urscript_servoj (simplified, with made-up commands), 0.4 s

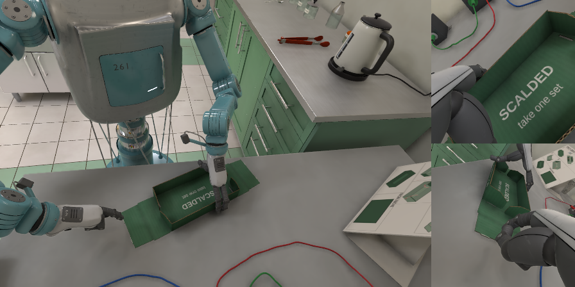R joints 58 57 -62 87 105 -60 -55, 487 -268 48, -5 7 -100, 33 94 5, 0, tips 34 80 95, 29 110 121, 5 41 64. L joints 44 15 -46 94 23 -85 39, 516 65 22, -17 -5 -98, -97 16 16, 96, tips 15 37 106, 21 -130 107, 4 -130 109. Torso joints 307. Base. Camera 824 -227 695, -50 46 -74, 55 82 14
right: servoj([1.0199, 0.9972, -1.0863, 1.5158, 1.8269, -1.0420, -0.9567])
right: rq_move(255)
right: set_thumb([0.034, 0.080, 0.095])
right: set_index([0.029, 0.110, 0.121])
right: set_middle([0.005, 0.041, 0.064])
left: servoj([0.7665, 0.2555, -0.7960, 1.6450, 0.3948, -1.4883, 0.6872])
left: rq_move(0)
left: set_thumb([0.015, 0.037, 0.106])
left: set_index([0.021, -0.130, 0.107])
left: set_middle([0.004, -0.130, 0.109])
set_torso([0.307])
set_base([0.000, 0.000, 0.0000])

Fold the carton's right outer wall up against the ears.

right: servoj([0.9351, 0.9102, -1.0452, 1.3041, 1.9110, -1.0261, -1.1924])
right: set_thumb([0.033, 0.078, 0.095])
left: servoj([0.7357, 0.2693, -0.8088, 1.6630, 0.3451, -1.4301, 0.6999])
left: set_thumb([0.015, 0.030, 0.111])
left: set_middle([0.004, -0.130, 0.108])
set_base([0.000, 0.000, 0.0002])
